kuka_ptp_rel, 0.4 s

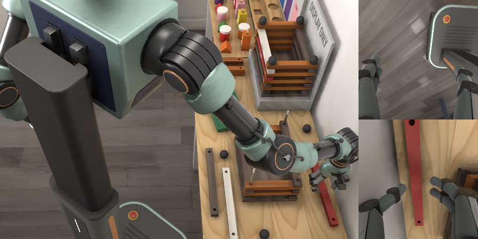R joints 14 33 50 35 -70 -155, 426 -537 848, 0 0 -100, -68 73 0, 42, tips 0 -31 145, 12 29 147, -12 29 147. L joints -41 8 68 13 -27 84, 0 300 677, 0 0 -100, 0 -100 0, 126, tips 0 75 145, 12 -74 147, -12 -74 147. Torso joints 916. Base. Camera -432 -610 2044, 50 40 -77, 63 -78 1

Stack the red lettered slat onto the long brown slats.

R: PTP_REL {A1 5.46, A2 -2.90, A3 -11.20, A4 -2.65, A5 5.63, A6 -3.59}
R: GRIP(43.1)
R: SET_thumb({thumb_x 0.0, thumb_y 0.1, thumb_z 0.8})
L: PTP_REL {A1 0.04, A2 0.03, A3 -0.07, A4 0.12, A5 0.02, A6 -0.09}
